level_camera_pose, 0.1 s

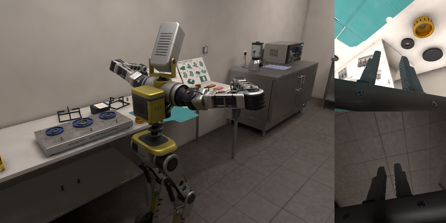R 381 542 1221, 0 100 1, -66 -1 75, 16. L -194 560 1959, 10 91 40, -97 0 25, 34. Base. Camera 702, -1 37 93, 100 3 0
R595636555500600501434499575016 L452640740510591540403500525034 B500500500

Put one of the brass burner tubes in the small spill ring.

L439643744507591540402500518034
